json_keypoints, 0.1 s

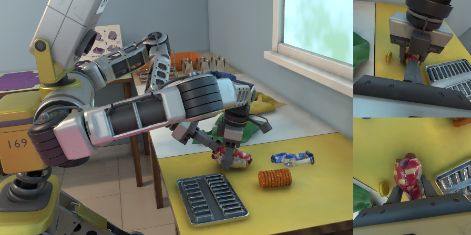R 462 -29 19, -19 8 -98, -37 -93 0, 46. L 429 -17 66, 74 -29 -60, -37 -93 0, 0. Base. Camera 194 -941 514, 13 93 -35, 98 -17 -7
{"right": {"points": [485.2, -38.6, 136.7, 474.2, 1.7, 19.4, 449.9, -60.0, 19.3]}, "left": {"points": [339.8, 18.3, 138.9, 425.1, -26.2, 66.3, 432.5, -7.6, 66.4]}, "base": [0.0, 0.0, 0.000]}

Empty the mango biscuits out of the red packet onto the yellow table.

{"left": {"points": [339.8, 18.3, 138.9, 424.4, -27.7, 66.4, 433.1, -6.1, 66.5]}}
